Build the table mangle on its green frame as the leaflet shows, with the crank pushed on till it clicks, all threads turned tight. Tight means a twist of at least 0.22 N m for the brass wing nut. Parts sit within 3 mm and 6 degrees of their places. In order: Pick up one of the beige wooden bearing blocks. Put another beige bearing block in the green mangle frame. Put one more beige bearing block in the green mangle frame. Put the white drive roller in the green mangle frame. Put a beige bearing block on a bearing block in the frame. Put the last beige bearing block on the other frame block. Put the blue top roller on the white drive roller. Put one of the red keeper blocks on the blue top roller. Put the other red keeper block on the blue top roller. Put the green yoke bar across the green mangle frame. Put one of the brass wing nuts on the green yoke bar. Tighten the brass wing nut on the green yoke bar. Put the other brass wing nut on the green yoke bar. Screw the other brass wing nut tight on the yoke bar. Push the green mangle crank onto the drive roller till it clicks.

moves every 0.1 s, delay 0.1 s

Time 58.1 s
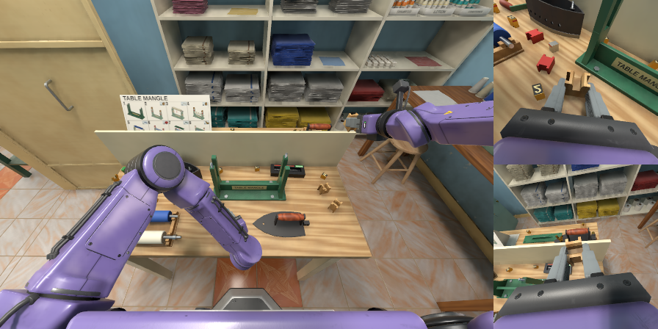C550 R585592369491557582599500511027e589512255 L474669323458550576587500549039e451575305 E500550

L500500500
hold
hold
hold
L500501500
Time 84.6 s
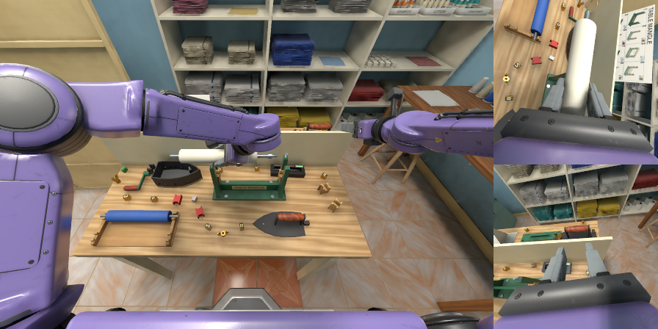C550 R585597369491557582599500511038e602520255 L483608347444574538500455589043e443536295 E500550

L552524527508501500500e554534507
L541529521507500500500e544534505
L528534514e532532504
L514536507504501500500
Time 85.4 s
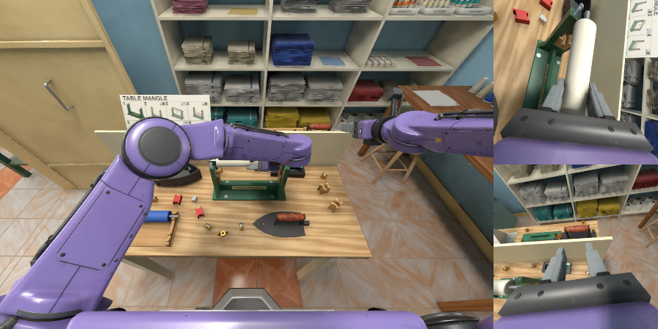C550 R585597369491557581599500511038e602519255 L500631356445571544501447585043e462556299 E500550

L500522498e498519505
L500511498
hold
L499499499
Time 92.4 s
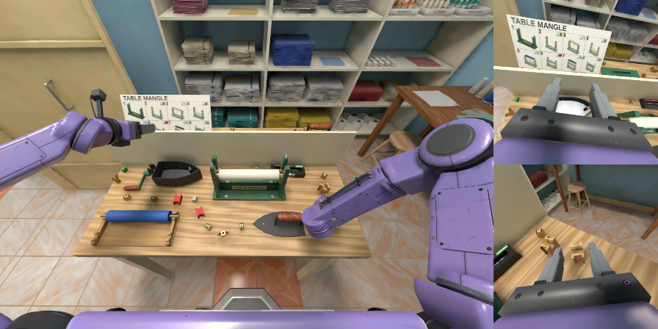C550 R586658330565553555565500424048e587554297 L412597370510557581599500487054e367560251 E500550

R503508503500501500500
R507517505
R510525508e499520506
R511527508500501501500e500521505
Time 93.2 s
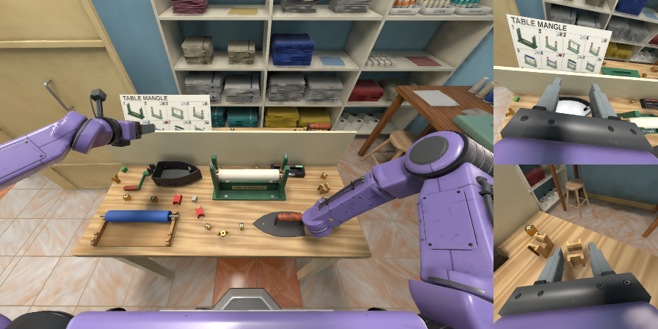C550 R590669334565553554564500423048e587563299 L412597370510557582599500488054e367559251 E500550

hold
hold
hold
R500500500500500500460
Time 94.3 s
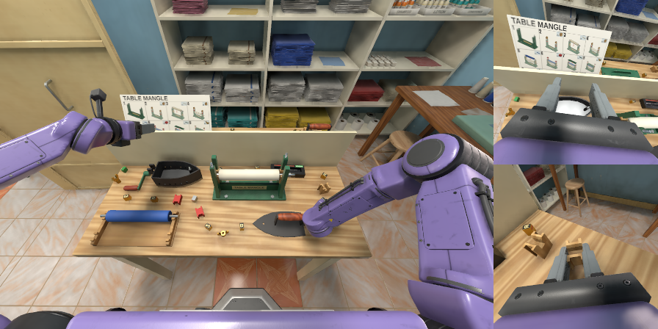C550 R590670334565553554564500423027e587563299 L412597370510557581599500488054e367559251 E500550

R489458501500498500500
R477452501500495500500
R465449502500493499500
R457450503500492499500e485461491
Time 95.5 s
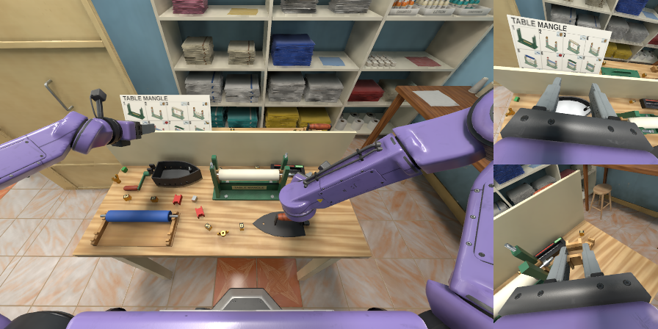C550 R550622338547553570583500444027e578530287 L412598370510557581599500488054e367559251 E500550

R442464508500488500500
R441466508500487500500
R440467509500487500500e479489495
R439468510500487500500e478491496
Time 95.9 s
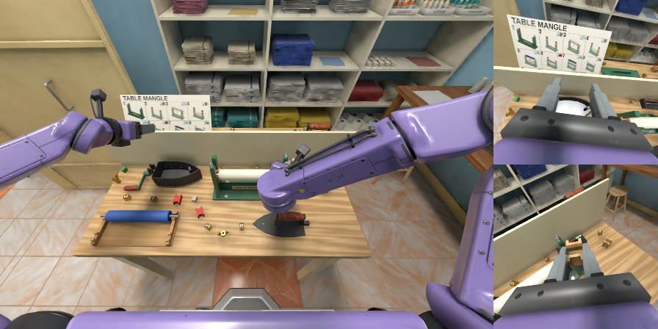C550 R532611340538553576590500455027e571526286 L412597370510557581599500488054e367559251 E500550

R438471510500487500500e476494498
R437475511500486501500e476498502
R435483513501486501500e472504506
R434491515501486501500e468509510
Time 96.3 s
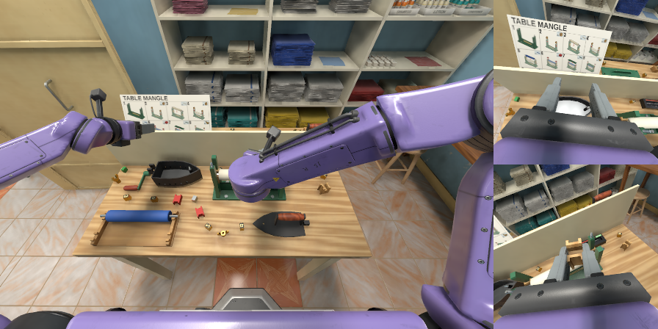C550 R511601344526553581595500470027e563524286 L412597370510557582599500488054e367559251 E500550

R434504516500487500500
R435513518500487500500
R438523519500487500500
R441529519501488501500
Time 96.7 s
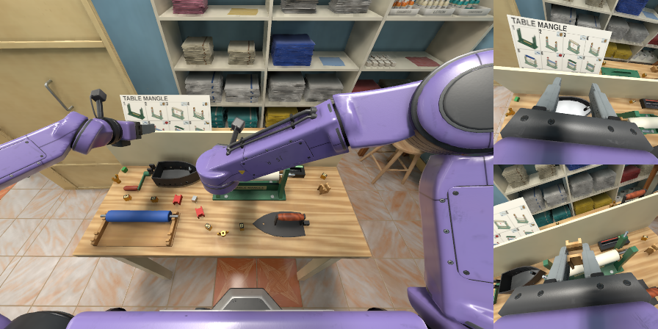C550 R488603350514553583599499484027e549531291 L412598370510557581599500488054e367559251 E500550

R446532517500489501500
R453533515500490501500
R469528510
R485523505
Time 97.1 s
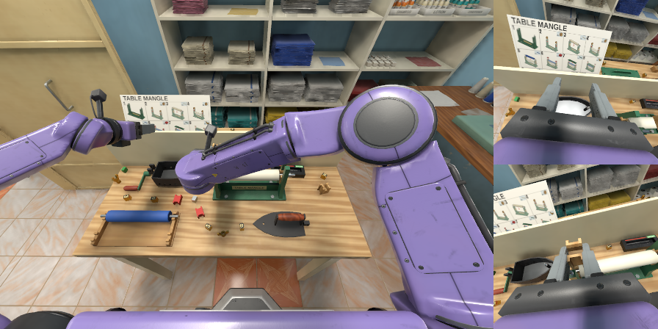C550 R470613356503554584600500497027e538543295 L412598370510557581599500488054e367559251 E500550

R497514502
hold
hold
hold
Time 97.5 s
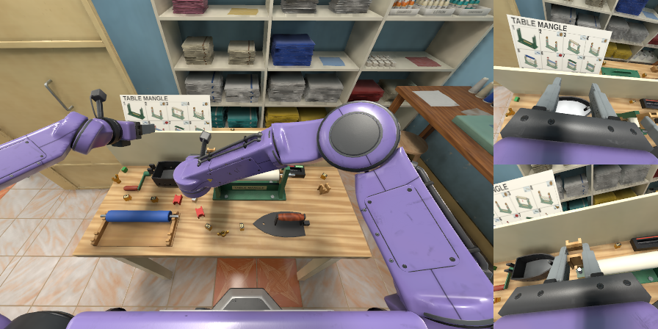C550 R467618357501553585600500499027e537545296 L412598370510557581599500488054e367559251 E500550

hold
hold
R501502499
R501504499501500499500
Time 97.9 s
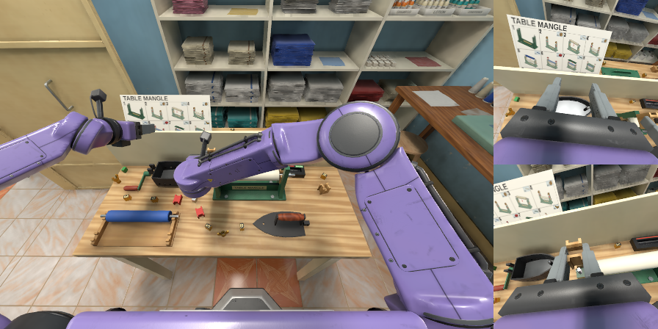C550 R467618357501553585600500498027e537545296 L412598370510557581599500488054e367559251 E500550

R501505498
R500506499
R500505500500500500500
R500506500
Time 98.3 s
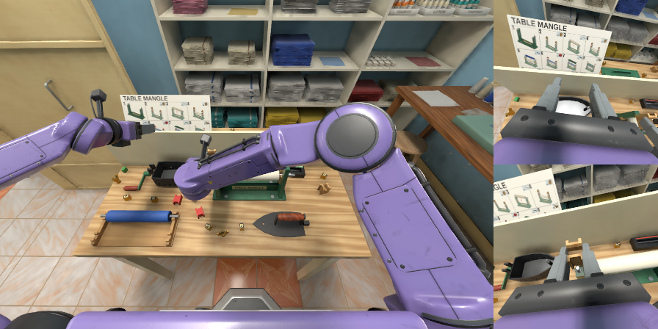C550 R468620356502553585600499498027e536546296 L412598370510557581599500488054e367559251 E500550

R500506500
R500506500
hold
hold
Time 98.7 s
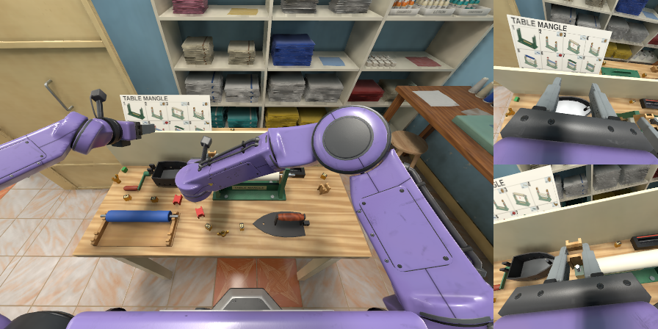C550 R467622356502553585600500498027e536547296 L412598370510557581599500488054e367559251 E500550

hold
hold
R501511500
R501523500
R501534500e497526508
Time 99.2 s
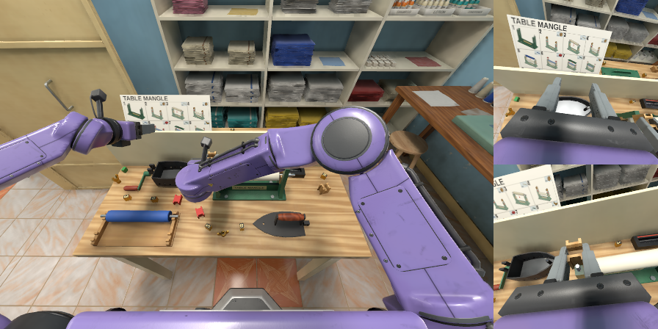C550 R468625357502553585600500498027e535549297 L412598370510557582599500488054e367559251 E500550

R500536500e499532510
R500530500e502529509
R501521500e501521506
R501511500e502513504
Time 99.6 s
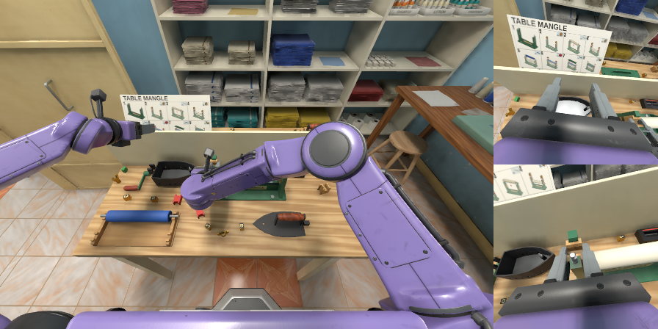C550 R468636356502553585600500498027e535559300 L412598370510557581599500488054e367559251 E500550

R500504500500500500511e502506502
Re501503501
R500500500
hold
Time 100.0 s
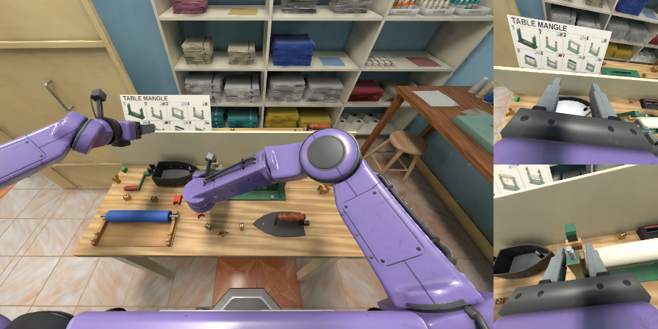C550 R468637356502553585600500498038e535560300 L412598370510557581599500488054e367559251 E500550

hold
hold
R500498486
R501495472
R505492459499501500500
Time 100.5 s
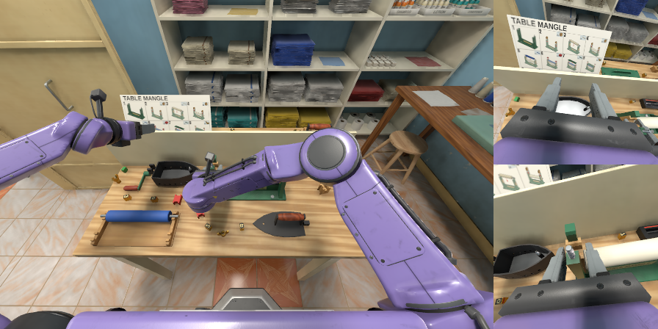C550 R468637354502553585600500498038e535559300 L412598370510557581599500488054e367559251 E500550

R514490456499504500503
R533487468498510501500
R552485485498515501503e522475499
R566484499497519501500e533476501
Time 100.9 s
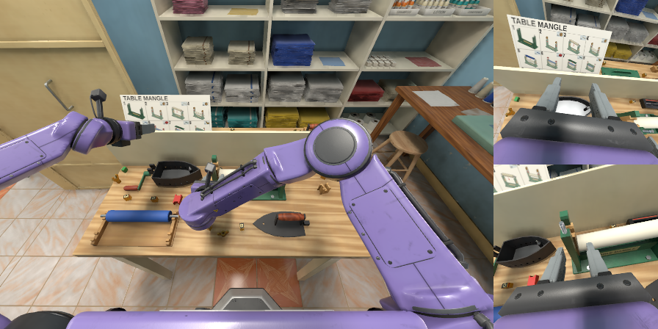C550 R474633341506554584600500492044e539551299 L412598370510557582599500488054e367559251 E500550

R571484504496521501500e538477500
R572483504496521501500
R571482504496521502503
R570481504496521502500
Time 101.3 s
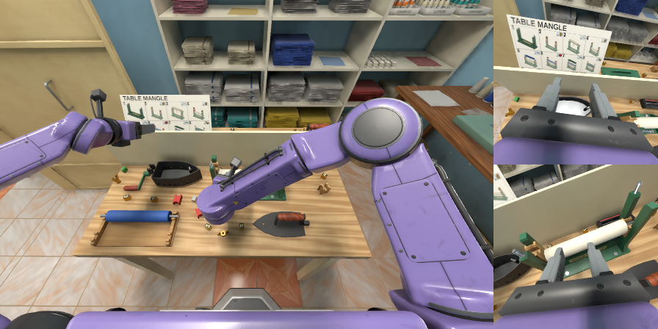C550 R497627342524558578595501470047e553544298 L412597370510557581599500488054e367559251 E500550

R570481504496521501500
R570480505496520501500
R570480505497519501500
R569481506497519502500
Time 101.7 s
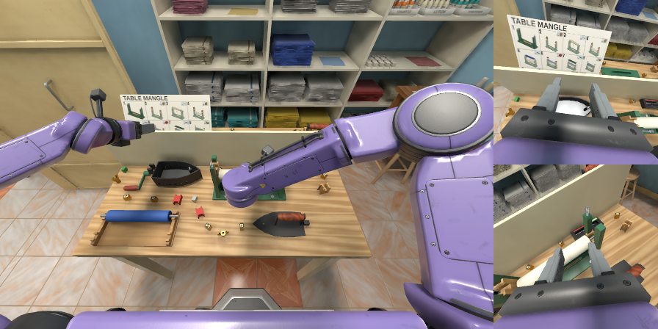C550 R524620343542562567584501446047e570538295 L412597370510557581599500488054e367559251 E500550

R569485506496520502500
R569495507495521504500
R567506508495521505500
R562521508495521506500
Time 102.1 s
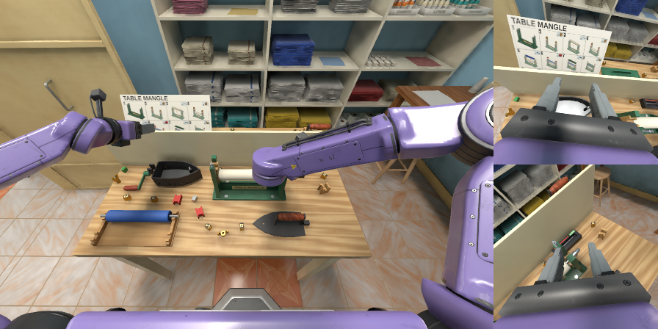C550 R547617346553567552569502428047e586538290 L412597370510557582599500488054e367559251 E500550

R556534509495521506500
R548545509495520507500
R542553509495519508500
R537557509495518508500
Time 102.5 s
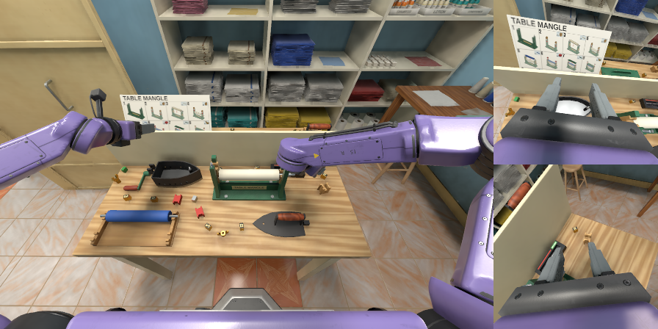C550 R563628348557573536552502415047e594548291 L412597370510557581599500488054e367559251 E500550

R534558509496518508500
R533557509496517508500
R530554508496516508500
R524543506497512507500
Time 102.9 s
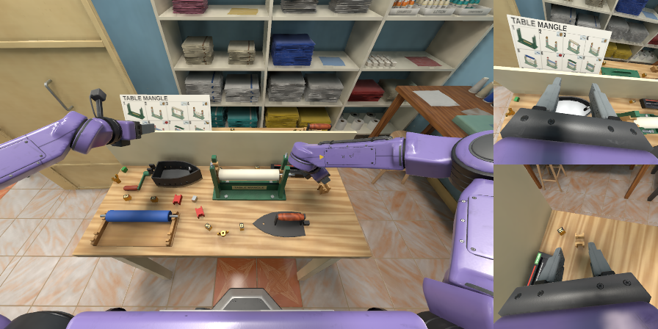C550 R575648351556581520533501405047e598561293 L412597370510557581599500488054e367559251 E500550

R516530504499508504500
R508515502500503502500
R503506501500501501500
hold
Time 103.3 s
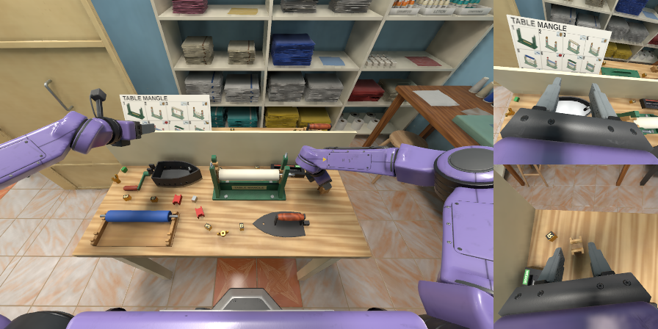C550 R580658353553584513524500403047e598567294 L412597370510557581599500488054e367559251 E500550

hold
hold
R502509500
R505519500
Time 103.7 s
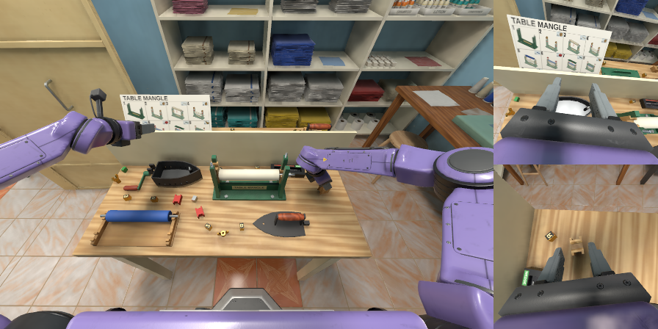C550 R581660353553584513524500403047e598567294 L412597370510557581599500488054e367559251 E500550

R507527501
R507528501
R506526501
R505521501
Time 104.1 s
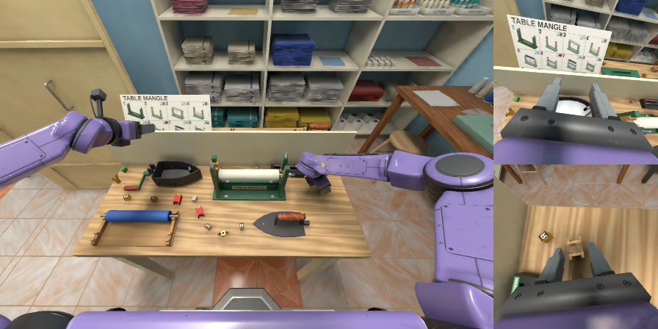C550 R583669353553584513523500403047e598572295 L412597370510557581599500488054e367559251 E500550

R503513501
hold
hold
hold
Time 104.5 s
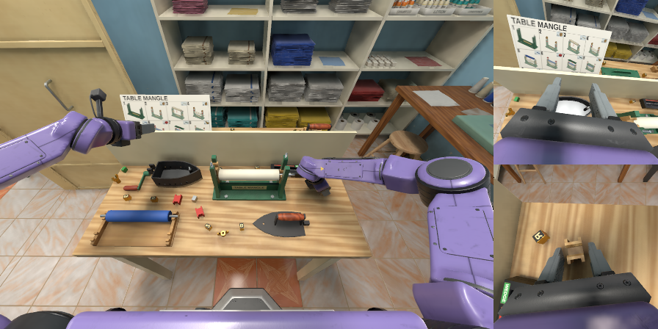C550 R584671354553584513524500403047e597575295 L412597370510557581599500488054e367559251 E500550

R500500500500499500460
R500500500500499500460
R500500500500500500470
hold
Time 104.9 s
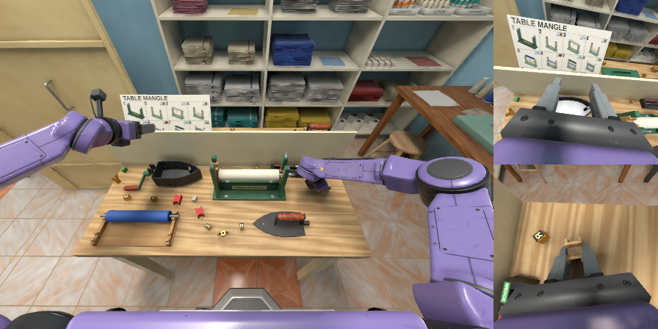C550 R584671354553584513524500403027e597575295 L412597370510557581599500488054e367559251 E500550

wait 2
R500486500
R499472500500499500500
R493456500500494500500
R486448498500488500500
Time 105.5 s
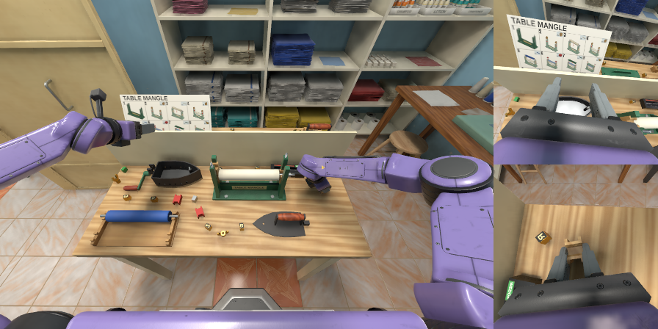C550 R583664354553584514526500403027e599570293 L412597370510557581599500488054e367559251 E500550

R478445498500483500500e508463489
R474445499500480500500e506463488
R471446499500478500500
R470446499500478500500
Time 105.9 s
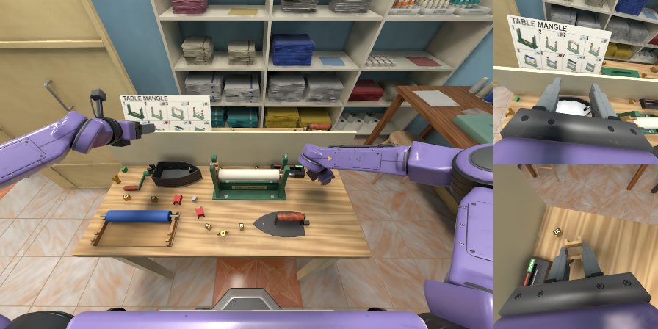C550 R576647354549584524544501410027e602557289 L412597370510557581599500488054e367559251 E500550

R470446499500478499500
R470446499500478499500
R470446499500477500500
R470448498499477500500
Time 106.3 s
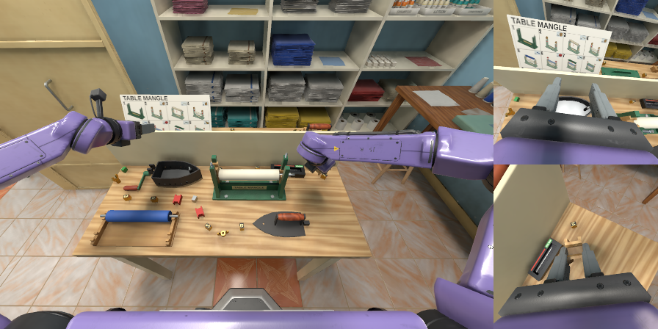C550 R565629353541583537566501425027e603548284 L412597370510557581599500488054e367559251 E500550

R470452499500477500500
R471459499500478500500
R471469500500478500500
R471480500500478500500
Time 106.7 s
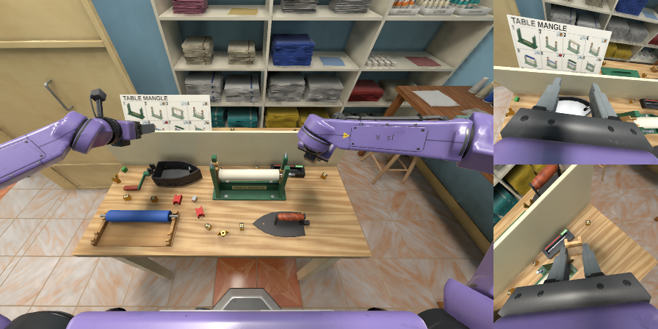C550 R555612353530584546584500446027e604542280 L412597370510557581599500488054e367559251 E500550

R471492501500477500500
R471501501500477500500
R472508502500477500500
R473512502500478500500
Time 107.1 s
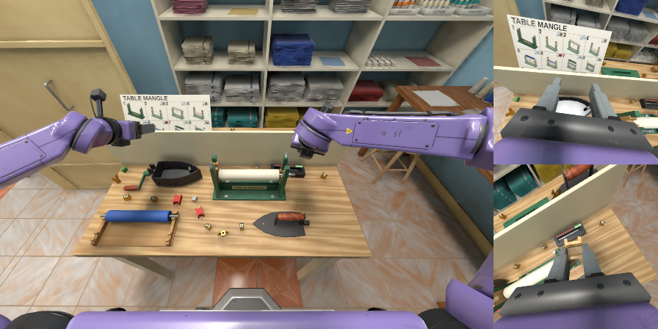C550 R545610353516584552595500470027e604542280 L412597370510557581599500488054e367559251 E500550

R473517502500478500500
R475519501500480501500
R482520501500486501500
R491518500
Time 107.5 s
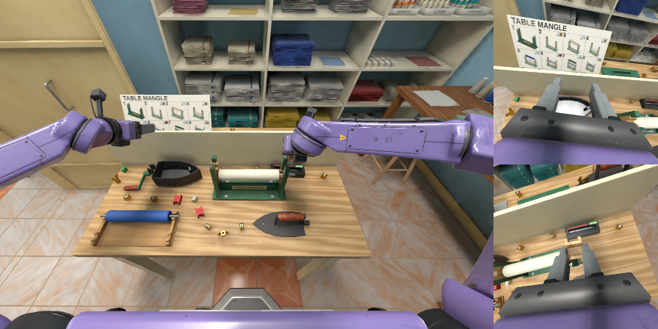C550 R536615354503584555600500495027e604546283 L412597370510557581599500488054e367559251 E500550

R498512500500497500500
hold
hold
hold
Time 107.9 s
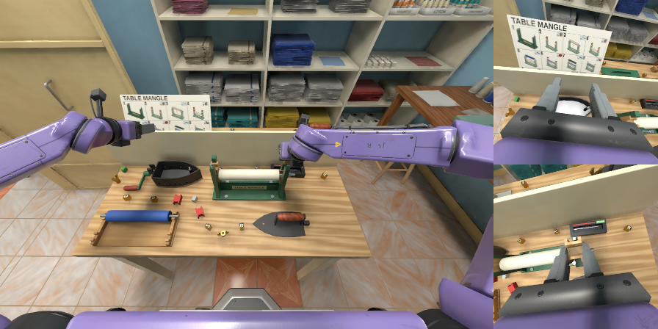C550 R535619354500584555600500499027e604547284 L412597370510557581599500488054e367559251 E500550

hold
R500502500
R500504500
R500505500
R501505500
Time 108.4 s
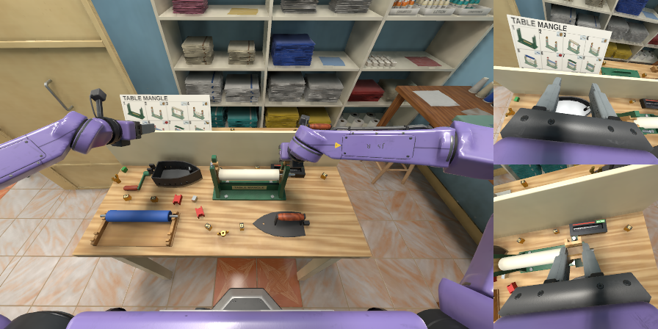C550 R535620354500584555600500499027e604548284 L412597370510557581599500488054e367559251 E500550

R501506500
R500506499
R500506499
R500506499
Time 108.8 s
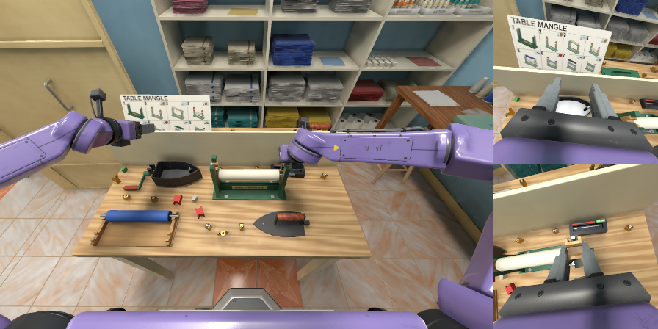C550 R535623354500584555600500499027e603549284 L412597370510557581599500488054e367559251 E500550

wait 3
R500500500
hold
R500502500
R500511500
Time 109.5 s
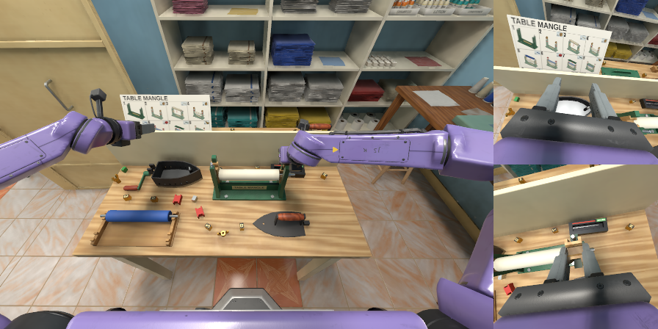C550 R535623354500584555600500499027e603549285 L412597370510557581599500488054e367559251 E500550

R500522500
R500532500
R500536500
R500530500
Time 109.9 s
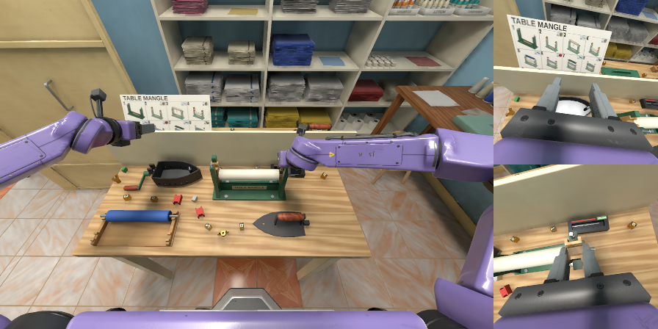C550 R535631354501584555600500499027e602553287 L412597370510557581599500488054e367559251 E500550

R500521499
R500510499
R500504499500500500511
hold
